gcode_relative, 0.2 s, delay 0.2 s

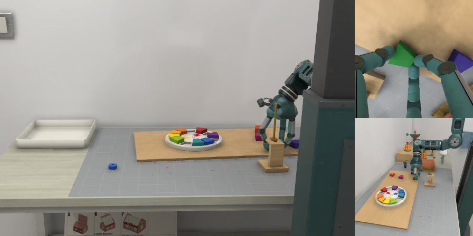R 306 51 34, 0 0 -100, 10 -100 0, 24, tips 0 -42 153, 8 5 153, -8 5 154. Base. Camera -1004 432 497, 96 -4 -28, -3 -100 1

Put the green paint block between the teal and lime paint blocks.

G91 G1 X0.0 Y-0.1 Z20.3 A0.0 B0.0 C0.0 S9.1
